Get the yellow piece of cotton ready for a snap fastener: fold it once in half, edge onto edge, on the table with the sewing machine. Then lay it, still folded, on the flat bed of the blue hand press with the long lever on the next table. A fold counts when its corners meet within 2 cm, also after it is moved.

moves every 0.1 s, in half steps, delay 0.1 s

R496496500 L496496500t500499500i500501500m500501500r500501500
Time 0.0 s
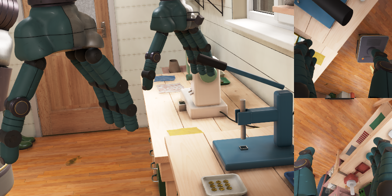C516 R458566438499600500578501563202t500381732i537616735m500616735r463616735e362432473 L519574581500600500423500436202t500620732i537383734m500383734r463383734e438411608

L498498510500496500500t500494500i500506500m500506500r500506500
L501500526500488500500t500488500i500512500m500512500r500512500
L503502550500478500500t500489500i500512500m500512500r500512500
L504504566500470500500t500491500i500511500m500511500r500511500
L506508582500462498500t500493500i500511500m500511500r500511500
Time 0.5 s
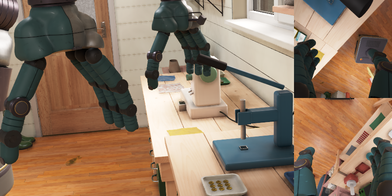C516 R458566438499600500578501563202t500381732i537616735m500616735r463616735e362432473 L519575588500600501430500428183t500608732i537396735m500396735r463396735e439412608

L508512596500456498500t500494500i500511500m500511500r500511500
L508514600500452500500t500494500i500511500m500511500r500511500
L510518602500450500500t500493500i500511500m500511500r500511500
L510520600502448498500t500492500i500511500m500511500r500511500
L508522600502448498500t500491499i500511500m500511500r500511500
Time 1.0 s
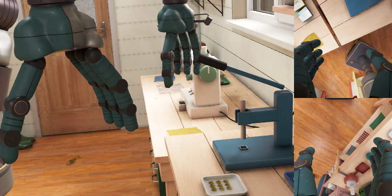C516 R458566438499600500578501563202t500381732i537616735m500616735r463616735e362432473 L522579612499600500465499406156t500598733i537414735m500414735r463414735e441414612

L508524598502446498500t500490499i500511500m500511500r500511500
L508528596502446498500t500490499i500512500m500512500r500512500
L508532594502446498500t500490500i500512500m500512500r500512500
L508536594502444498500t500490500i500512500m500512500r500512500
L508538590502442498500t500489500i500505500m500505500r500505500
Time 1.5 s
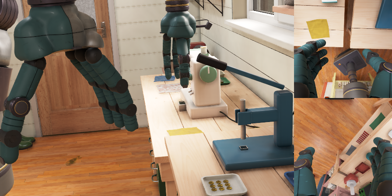C516 R458566438499600500578500563202t500381732i537616735m500616735r463616735e362432473 L525587637499600499514499401125t500584732i537431735m500431735r463431735e448420616

L508542588504442498500t500488500i500505500m500505500r500505500
L508544584504442498500t500489500i500504500m500504500r500504500
L506548582504442498500t500490500
L506552578502440498500t500498500e546556519
L506556574502438498500t500489499i500507499m500507499r500507499
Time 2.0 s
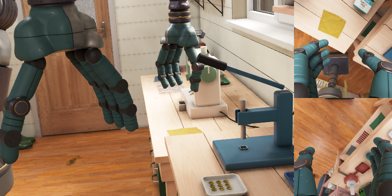C516 R458566438499600500578500563202t500381732i537616735m500616735r463616735e362432473 L527600659499600499562500422103t500569732i537438735m500438735r463438735e459431619

L506560572502438498500t500496500i500501500m500501500r500501500
L506562566504438498500t500499500
L503566562504438498500t500499500
L503570556504438496500t500499500
L503568552504442496500i500499500m500499500r500499500
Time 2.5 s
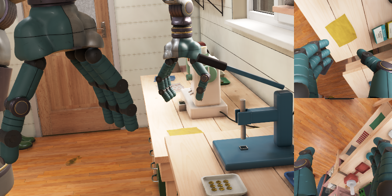C516 R458566438499600500578500563202t500381732i537616735m500616735r463616735e362432473 L529617676498600499595502468097t500565732i537440735m500440735r463440735e471448623

L503562542504448496500
L503552532504458498500
L501544524502464498500
L500534516502472496500
L498526512502480496500
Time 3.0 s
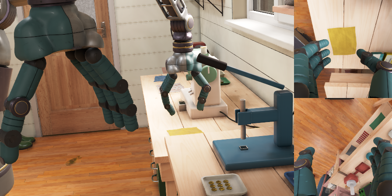C516 R458566438499600500578501563202t500381732i537616735m500616735r463616735e362432473 L530632686498600499600502510096t500564732i537440735m500440735r463440735e479464627

L498512504502490498500
L496502502
hold
hold
L498496500
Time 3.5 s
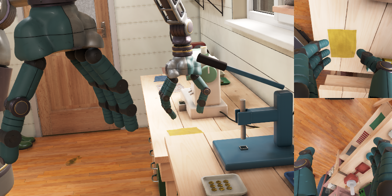C516 R458566438499600500578501563202t500381732i537616735m500616735r463616735e362432473 L530635687499600500599501516096t500564732i537440735m500440735r463440735e481467627

hold
hold
L496492500
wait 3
L498498500i500501500m500501500r500501500
L498508496t500494500i500505500m500505500r500505500
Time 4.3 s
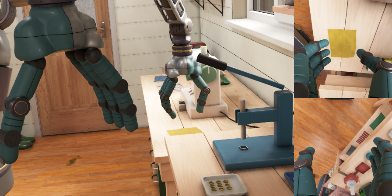C516 R458566438499600500578501563202t500381732i537616735m500616735r463616735e362432473 L530635687499600500599501516096t500564732i537440735m500440735r463440735e480467627

L498522494500498500500t500489500
L496538490t500495500i500505500m500505500r500505500
L498546490t500495500i500505500m500505500r500505500
L498552490t500499500i500501500m500501500r500501500
L498552494t500496500i500501500m500501500r500501500
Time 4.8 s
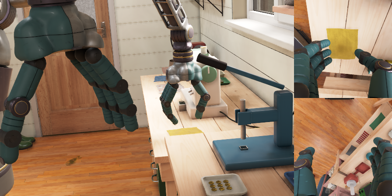C516 R458566438499600500578501563202t500381732i537616735m500616735r463616735e362432473 L530642685499600499599501517083t500557732i537445735m500445735r463445735e483472627

L496544496t500498500i500503500m500503500r500503500
L498536496t500497500i500502500m500502500r500502500e506532512
L498526498t500493499i500505499m500505499r500505499e504526510
L498520500t500498500i500501500m500501500r500501500
L496514500t500501500i500501500m500501500r500501500
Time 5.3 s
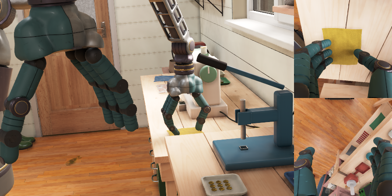C516 R458566438499600500578501563202t500381732i537616735m500616735r463616735e362432473 L530654684499600500599501517076t500553732i537448735m500448735r463448735e485481629

L498510498
L498506500
L498506500
hold
hold
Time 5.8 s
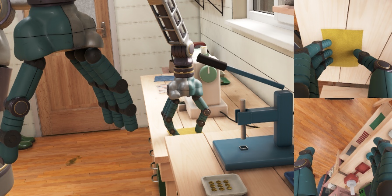C516 R458566438499600500578501563202t500381732i537616735m500616735r463616735e362432473 L530657684499600500599501517075t500552731i537449734m500449735r463449735e485483630

L500506500t500499501i500503500m500503500r500503500
L502504500t500496501i500505500m500505500r500505500
L504504500
L504506500t500496500i500505500m500505500r500505500
L504506500t500495500i500505500m500505500r500505500
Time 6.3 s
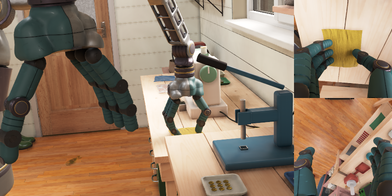C516 R458566438499600500578501563202t500381732i537616735m500616735r463616735e362432473 L531657684499600500599501517067t500548732i537453734m500453735r463453735e485483629

L504506502i500505500m500505500r500505500
L504506502t500496500i500505500m500505500r500505500
L502506500t500496500i500505500m500505500r500505500
L502504500t500496500i500505500m500505500r500505500
L504504500i500505500m500505500r500505500
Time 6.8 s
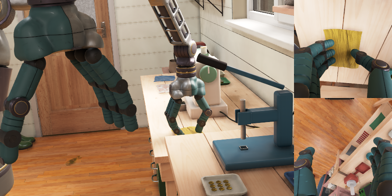C516 R458566438499600500578501563202t500381732i537616735m500616735r463616735e362432473 L533657684499600500599501517054t500542731i537459734m500460734r463460734e486485629

L504504502t500497501i500505500m500505500r500505500
L504504502t500497501i500504500m500505500r500505500
L504504502t500497501i500504500m500505500r500504500
L502504502t500497501i500504500m500505500r500504500
L502504502t500497500i500504500m500504500r500504500
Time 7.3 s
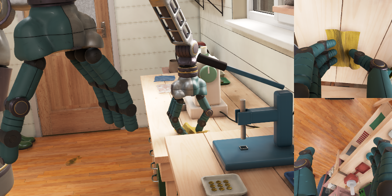C516 R458566438499600500578501563202t500381732i537616735m500616735r463616735e362432473 L535657684499600500599501517040t500535731i537465734m500467734r463466734e486486629

L502504502t500497500i500504500m500504500r500504500
L502504502t500497500i500504500m500504500r500504500
L502504500t500497501i500504500m500504500r500504500
L504502500i500504500m500504500r500504500
L504502502t500498501m500504500r500504500
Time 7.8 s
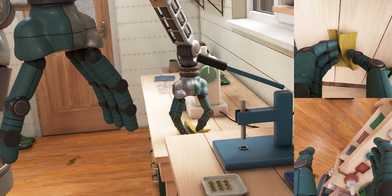C516 R458566438499600500578501563202t500381732i537616735m500616735r463616735e362432473 L536657685499600500599501517029t500530731i537471734m500472734r463472734e486487629

L504502502t500497501i500504501m500504501r500504501
L502502502t500498501m500504500r500504500
L504502502t500497501i500504500m500505500r500504500
L504502502t500497501i500505500m500505500r500505500
L504500502t500497501i500505500m500505500r500505500
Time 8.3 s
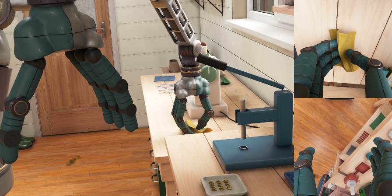C516 R458566438499600500578501563202t500381732i537616735m500616735r463616735e362432473 L538657685499600500599501517017t500523731i537476734m500478734r463478734e486488629

L504500502t500497501i500505500m500505500r500505500
L504500502t500497501i500505500m500505500r500505500
L502500500t500497501i500505500m500505500r500505500
L500500500t500497501i500505500m500505500r500505500
Lt500496501i500505500m500505500r500505500
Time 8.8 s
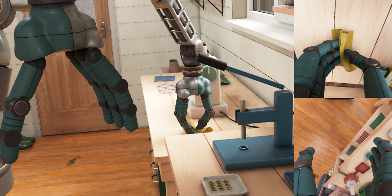C516 R458566438499600500578501563202t500381732i537616735m500616735r463616735e362432473 L540657685499600500599501517003t500517731i537483734m500485735r463485734e487489629

L496500500t500496500i500505500m500505500r500505500
Lt500495500i500505500m500506500r500505500
Lt500500499i500505500m500502499r500505500
Lt500500499i500505500r500505500
Li500505500
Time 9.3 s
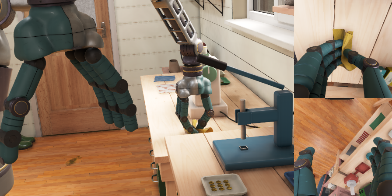C516 R458566438499600500578501563202t500381732i537616735m500616735r463616735e362432473 L540657685500600500599500517001t500516732i537490735m500487736r463492735e487489629

Lt500496499i500500499m500504499r500501500
Lt500491497i500502498m500507498r500502498
Lt500486495i500504498m500509497r500504497
Lt500485494i500505498m500510496r500505497
hold
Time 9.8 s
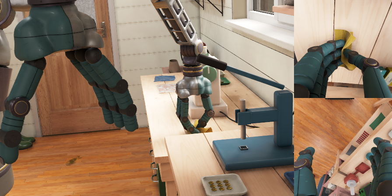C516 R458566438499600500578501563202t500381732i537616735m500616735r463616735e362432473 L540657685500600500599500517000t500515732i537495733m500486735r463497733e487489629

hold
hold
hold
L494492498500500498500
L494484498502500496500t500488495i500499500m500510497r500499500
L492474500502500488500t500490495
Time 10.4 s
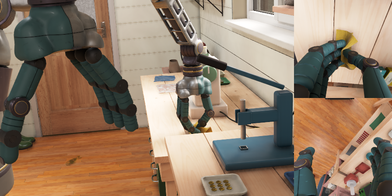C516 R458566438499600500578501563202t500381732i537616735m500616735r463616735e362432473 L540657685500600500599500517000t500514732i537497732m500486735r463499732e486488629

L492466500502502482500t500491496i500498501m500510497r500498501
L488466502503504474500m500509497
R496496502 L490468498503504468500t500492497
L488476500503504474500t500493497i500499500
L490482502502502480500
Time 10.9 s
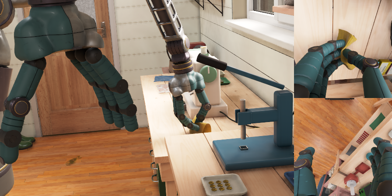C516 R458566438499600500578501563202t500381732i537616735m500616735r463616735e362432473 L539651685518598503597482514000t500513731i537495733m500485736r463497732e479472638

L494492498498502486500i500499500r500499500
L490498498498502486500
R496498500 L494494498498504486500
L488494500500502488500
L488500496498502490500
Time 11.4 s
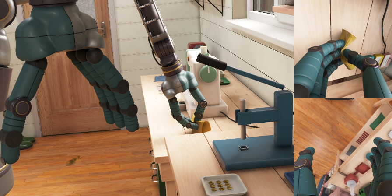C516 R458566438499600500578501563202t500381732i537616735m500616735r463616735e362433473 L538649685532595505594468512000t500513732i537494733m500485736r463497733e466466659

L488502492496504490500t500494497
R498496500 L498490502498502488500e426530598
L498486504498502488500
L494494502498502488500
L494498496498504488500
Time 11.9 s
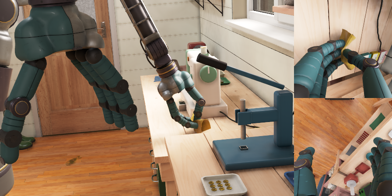C516 R458566438499600500578501563202t500381732i537616735m500616735r463616735e362433473 L538648685539592505591460510000t500514732i537494733m500485736r463496732e449469680

L498492502500502486500
L498492502500502482500
L492494502499504476500e390590597
L492494502499504470500e378602595
L494492502499504470500e386602579
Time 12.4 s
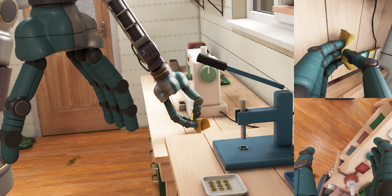C516 R458566438499600500578501563202t500381732i537616735m500616735r463616735e362433473 L537647685550587505586450507000t500514732i537494733m500485736r463496732e430481698

L494496500499504472500e413586554
L494498502499504474500e441558533
L494500498499504476500e470538517
L494500494498504482500e486524508
hold
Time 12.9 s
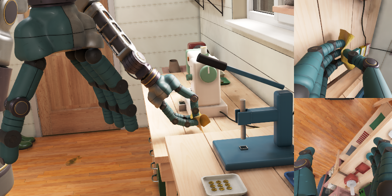C516 R458566438499600500578501563202t500381732i537616735m500616735r463616735e362433473 L537645686567574505574433504000t500514732i537494733m500485736r463496733e413495709

hold
hold
hold
hold
hold
hold
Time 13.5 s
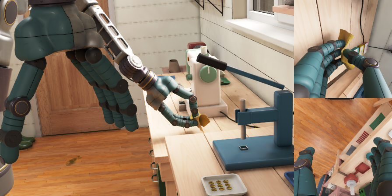C516 R458566438499600500578501563202t500381732i537616735m500616735r463616735e362433473 L537646685570571503571430504000t500514732i537494733m500485736r463496733e411497710

L498496498
hold
hold
hold
L496496500
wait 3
Lt500502500i500498500m500504498r500498500
hold
Li500498500r500498500
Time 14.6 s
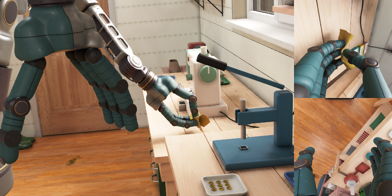C516 R458566438499600500578501563202t500381732i537616735m500616735r463616735e362433473 L537646685570571503571430504000t500514732i537494733m500486735r463496732e412496710

Li500497500m500504498r500498500
Lr500498500
Li500497500m500504498r500498500
Li500496501r500497500
Li500496501r500497500
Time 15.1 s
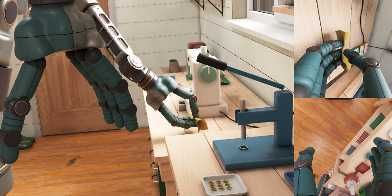C516 R458566438499600500578501563202t500381732i537616735m500616735r463616735e362433473 L537646685570571503571430504001t500517732i537490733m500488734r463493732e412496710

Li500496501r500497501
Li500496501r500496501
Li500496501r500496501
Li500496501r500496501
Lr500496501
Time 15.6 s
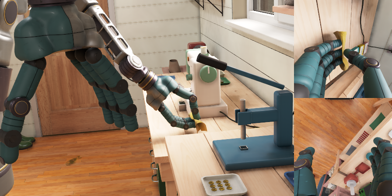C516 R458566438499600500578501563202t500381732i537616735m500616735r463616735e362433473 L537646685570571503571430504001t500517732i537485734m500488734r463488733e412496710

Lr500496501
Lr500496501
L498496502
hold
hold
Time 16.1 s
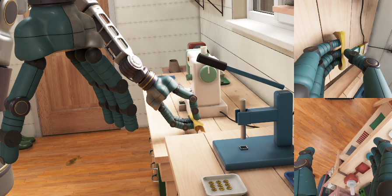C516 R458566438499600500578501563202t500381732i537616735m500616735r463616735e362433473 L537646685570571503571430504001t500517732i537482735m500488734r463483735e412497710

hold
L488496500500500498500e506500498
L480498498e504494498
L468498499500500498500e502492498
L460502499500498498500e502490498
L454502499e506488496
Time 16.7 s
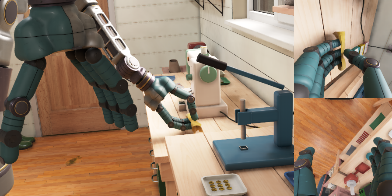C516 R458566438499600500578501563202t500381732i537616735m500616735r463616735e362433473 L534646685571571503571429504001t500517732i537482735m500488734r463482735e411495710

L450508497500500498500e506488496
L452508499500500498500e506492496
L450512497500498500500e508494496
L452512499500496504500e522484489
L452514497498496510500e538472481
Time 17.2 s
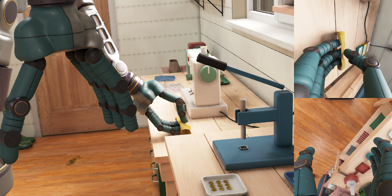C516 R458566438499600500578501563202t500381732i537616735m500616735r463616735e362433473 L522649684572569504569428505001t500517732i537482735m500488734r463482735e411492710

L456514499498496516500e557456469
L456512499499496522500e571444456
L462508499499496524500e571442452
L466504501499496524500e563446455
L472502501501496522500e555456459
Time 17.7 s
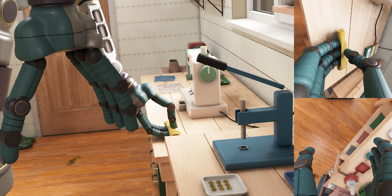C516 R458566438499600500578501563202t500381732i537616735m500616735r463616735e362433473 L511653684563578505577437508001t500517732i537482735m500488734r463482735e421482703

L478500501500498520500
L484500498498498518500
L488498500498498514500
hold
hold
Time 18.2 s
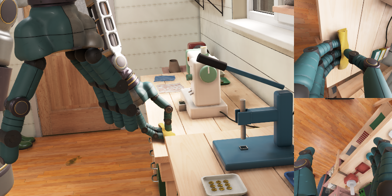C516 R458566438499600500578501563202t500381732i537616735m500616735r463616735e362433473 L505654683550586505585449511001t500517732i537482735m500488734r463482735e430474696

L496496500
hold
hold
hold
L496498500498500512500
L494500500499500524500
